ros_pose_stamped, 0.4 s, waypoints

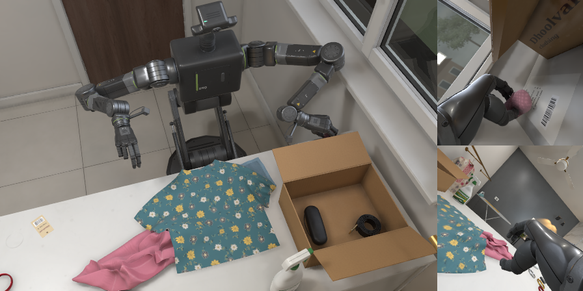R 427 -393 190, 64 -4 -77, 77 11 63, 50, tips 15 14 124, 24 79 125, 6 79 125, -10 40 66, -22 40 59. L 444 413 81, 4 60 -80, -60 -63 -50, 21, tips 15 -25 124, 23 -62 125, 7 -61 125, -10 -43 56, -22 -42 51. Camera 1321 -344 1401, -58 18 -80, 29 96 0
right_pose: {position: {x: 0.4270, y: -0.3934, z: 0.1903}, orientation: {x: 0.632, y: 0.697, z: 0.210, w: 0.266}}
right_gripper: {position: 0.0499}
right_thumb: {thumb_x: 0.0146, thumb_y: 0.0144, thumb_z: 0.1242}
right_index: {index_x: 0.0237, index_y: 0.0793, index_z: 0.1251}
right_middle: {middle_x: 0.0064, middle_y: 0.0794, middle_z: 0.1254}
right_ring: {ring_x: -0.0098, ring_y: 0.0403, ring_z: 0.0660}
right_little: {little_x: -0.0216, little_y: 0.0395, little_z: 0.0591}
left_pose: {position: {x: 0.4445, y: 0.4133, z: 0.0808}, orientation: {x: -0.899, y: 0.303, z: 0.083, w: 0.305}}
left_gripper: {position: 0.0212}
left_thumb: {thumb_x: 0.0153, thumb_y: -0.0250, thumb_z: 0.1240}
left_index: {index_x: 0.0232, index_y: -0.0618, index_z: 0.1251}
left_middle: {middle_x: 0.0068, middle_y: -0.0606, middle_z: 0.1248}
left_ring: {ring_x: -0.0101, ring_y: -0.0432, ring_z: 0.0558}
left_little: {little_x: -0.0218, little_y: -0.0418, little_z: 0.0512}

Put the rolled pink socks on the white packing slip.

right_pose: {position: {x: 0.4272, y: -0.3931, z: 0.1898}, orientation: {x: 0.632, y: 0.697, z: 0.210, w: 0.265}}
right_thumb: {thumb_x: 0.0147, thumb_y: 0.0142, thumb_z: 0.1242}
right_index: {index_x: 0.0237, index_y: 0.0795, index_z: 0.1251}
right_middle: {middle_x: 0.0064, middle_y: 0.0789, middle_z: 0.1253}
right_ring: {ring_x: -0.0098, ring_y: 0.0402, ring_z: 0.0664}
right_little: {little_x: -0.0214, little_y: 0.0395, little_z: 0.0591}
left_pose: {position: {x: 0.4829, y: 0.4268, z: 0.0477}, orientation: {x: -0.902, y: 0.299, z: 0.087, w: 0.298}}
left_gripper: {position: 0.0066}
left_thumb: {thumb_x: 0.0163, thumb_y: -0.0390, thumb_z: 0.1203}
left_index: {index_x: 0.0222, index_y: -0.0542, index_z: 0.1226}
left_middle: {middle_x: 0.0062, middle_y: -0.0539, middle_z: 0.1219}
left_ring: {ring_x: -0.0103, ring_y: -0.0435, ring_z: 0.0556}
left_little: {little_x: -0.0214, little_y: -0.0418, little_z: 0.0512}
